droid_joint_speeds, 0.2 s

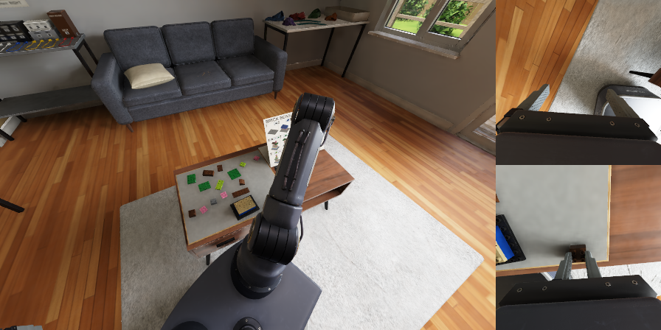R joints 62 33 -9 120 -16 9 -26, 175 -488 464, 0 0 -100, -45 -89 0, 24. L joints 27 29 -5 97 -21 46 -17, 421 437 597, 0 0 -100, 0 -100 0, 110. Torso joints 227. Base. Head -49 50. Camera 22 -58 1244, 42 -48 -77, -75 -66 0

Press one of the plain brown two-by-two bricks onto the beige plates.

[-0.04, -0.21, 0.00, 0.08, 0.00, 0.13, 0.00, 1.00, 0.00, 0.00, 0.00, 0.00, 0.00, 0.00, 0.00, 0.00, 0.001, 0.000, 0.000, 0.00, 0.00, 0.00]
